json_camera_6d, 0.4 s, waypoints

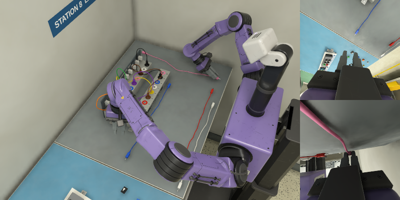R 384 -143 1587, 72 66 22, 44 -68 59, 11. L -125 125 1096, -8 76 65, 100 10 1, 21. Base. Camera 1149, 0 -65 -76
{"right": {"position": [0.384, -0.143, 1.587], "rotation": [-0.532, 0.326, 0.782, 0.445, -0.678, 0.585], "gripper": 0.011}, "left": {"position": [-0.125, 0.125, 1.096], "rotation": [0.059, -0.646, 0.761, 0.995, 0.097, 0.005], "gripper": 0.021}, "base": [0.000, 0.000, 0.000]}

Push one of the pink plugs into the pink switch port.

{"right": {"position": [0.287, -0.214, 1.496], "rotation": [-0.814, 0.364, 0.453, 0.083, -0.699, 0.711], "gripper": 0.000}, "left": {"position": [-0.125, 0.126, 1.095], "rotation": [0.059, -0.647, 0.760, 0.995, 0.097, 0.006], "gripper": 0.021}, "base": [0.000, 0.000, 0.000]}
